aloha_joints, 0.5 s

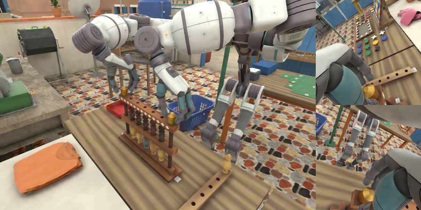R joints 125 31 -98 60 128 -112 -122, 789 -228 287, 0 0 -100, -91 40 0, 42, tips 21 26 153, 34 88 155, 9 89 155. L joints 137 12 -116 74 96 -108 147, 820 73 289, 0 0 -100, 7 -100 0, 41, tips 21 -26 153, 34 -88 154, 9 -88 155. Torso joints 436. Base. Camera 1247 396 623, -65 -59 -49, -67 74 0
[2.394, 0.216, -2.029, 1.286, 1.667, -1.877, 2.568, 0.35, 0.021, -0.026, 0.153, 0.034, -0.088, 0.154, 0.009, -0.088, 0.155, 2.174, 0.548, -1.704, 1.044, 2.226, -1.949, -2.135, 0.35, 0.021, 0.026, 0.153, 0.034, 0.088, 0.155, 0.009, 0.089, 0.155, 0.436, 0.000, 0.000, 0.000]

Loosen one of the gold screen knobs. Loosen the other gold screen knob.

[2.476, 0.418, -2.044, 1.651, 1.323, -1.447, 1.907, 0.35, 0.021, -0.026, 0.153, 0.033, -0.088, 0.154, 0.009, -0.089, 0.155, 2.207, 0.784, -1.724, 1.313, 2.311, -1.373, -1.322, 0.34, 0.021, 0.027, 0.153, 0.034, 0.088, 0.155, 0.009, 0.089, 0.154, 0.436, 0.000, 0.000, 0.000]
